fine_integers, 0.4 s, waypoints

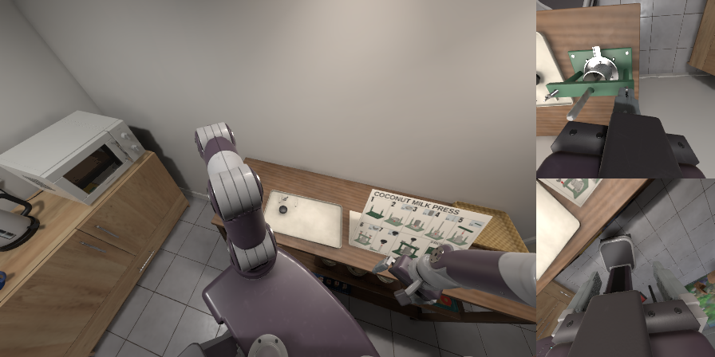R 321 -139 264, 0 0 -100, 0 -100 0, 94. L 198 588 163, 0 0 -100, -28 96 0, 3. Base. Head 47 52. Camera -8 57 874, 42 45 -79, 73 -68 0
32071,-13870,26446,31399,1,-24,9400,19776,58821,16275,4413,-31093,43,269,0,0,0,8205,9092

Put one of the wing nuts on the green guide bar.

32077,-13869,26443,31402,0,-11,9400,19773,58850,15961,4418,-31101,39,50,-5,5,-1,8199,9091
